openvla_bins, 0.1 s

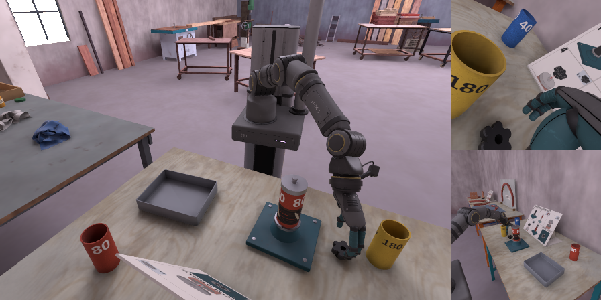R 276 202 539, 1 84 54, -9 54 -84, 67, tips 13 -1 104, 18 78 105, 3 79 105. Base. Camera 532, -1 -84 -54

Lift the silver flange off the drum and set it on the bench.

122 113 122 128 128 128 213 128 128 128 128 128 128 128 128 128 128 128 128
